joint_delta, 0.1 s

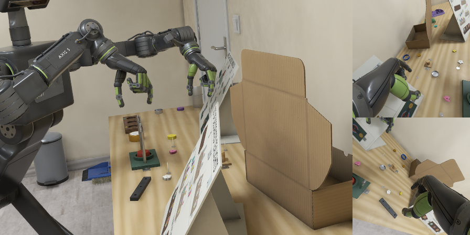R joints 84 42 -60 111 64 -93 32, 504 -158 242, 7 -17 -98, 90 43 -1, 41, tips 15 9 125, 15 85 125, 6 44 74, -10 40 66, -21 39 59. L joints 89 47 -80 89 87 -58 31, 584 159 191, -8 -30 -95, -96 29 -1, 41, tips 15 -8 124, 15 -85 125, 7 -44 74, -10 -40 66, -22 -39 60. Torso joints 386. Base. Camera 1107 -1318 525, -37 89 -25, 93 36 -10

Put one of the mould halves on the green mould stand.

R501500500504500498503501t500500500i500500500m500500500r500500500l500500500 L500503500505499500502499t500500500i500500500m500500500r500500499l500500500 B494508498
